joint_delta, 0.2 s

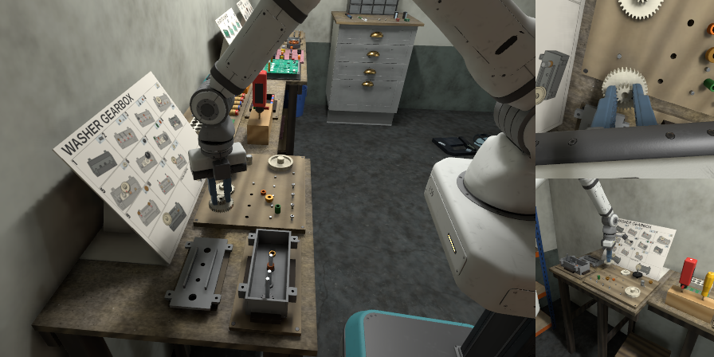R joints -3 45 98 0 38 -117, 626 26 63, 1 0 -100, -87 -49 -1, 19. Torso joints 541. Base. Camera 429 581 517, 13 -81 -57, -99 -17 1

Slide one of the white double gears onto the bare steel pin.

R457466557501480598494 B500500500
